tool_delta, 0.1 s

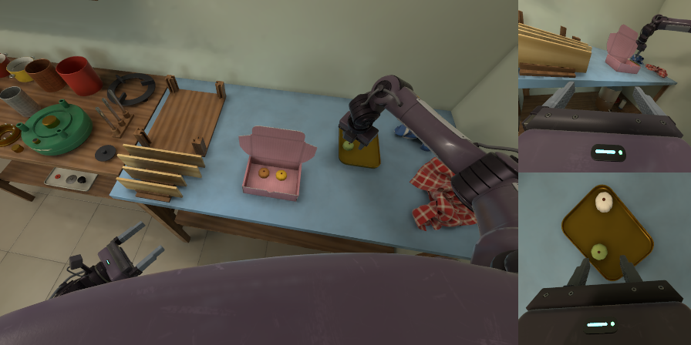R 333 648 500, 25 94 23, 68 0 -73, 56. L -316 666 166, 68 7 73, 71 -26 -65, 110. Base. Camera 718, 0 87 50, 100 0 0

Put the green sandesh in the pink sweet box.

R511493505498501505500 L500500500500500500500 B500500500
